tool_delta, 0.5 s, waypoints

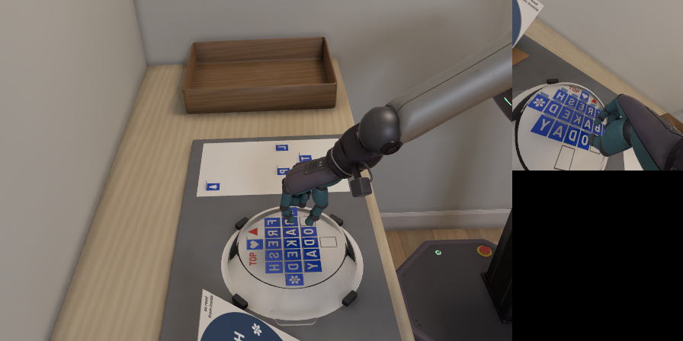R 53 659 661, -7 100 1, -98 -7 17, 8, tips 15 31 124, 15 64 126, 7 43 70, -10 40 61, -22 40 56. Base. Camera 750, -3 63 77, 100 4 0

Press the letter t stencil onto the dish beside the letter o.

R312520499500500496497t500501500i500497500m500500504r500500504l501499503 B500500500
